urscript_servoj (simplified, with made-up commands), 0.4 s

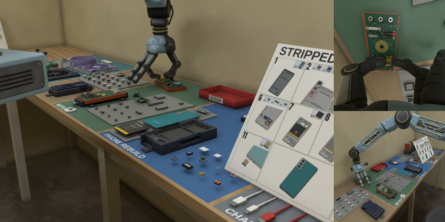R joints 7 66 27 65 -32 56 -120, 909 99 34, 1 -2 -100, -81 58 -2, 14, tips 0 -20 158, 30 123 159, 0 17 160, -30 124 157. Torso joints 509. Camera -325 -747 390, 79 53 -32, 55 -83 -2
servoj([0.1177, 1.1462, 0.4755, 1.1385, -0.5548, 0.9743, -2.0995])
rq_move(232)
set_thumb([0.000, -0.020, 0.158])
set_index([0.030, 0.123, 0.159])
set_middle([0.000, 0.017, 0.160])
set_ring([-0.030, 0.124, 0.157])
set_torso([0.509])

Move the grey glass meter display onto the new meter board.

servoj([0.1279, 1.0888, 0.4863, 1.1773, -0.5426, 0.9945, -2.0962])
rq_move(231)
set_index([0.030, 0.125, 0.157])
set_middle([0.000, 0.018, 0.160])
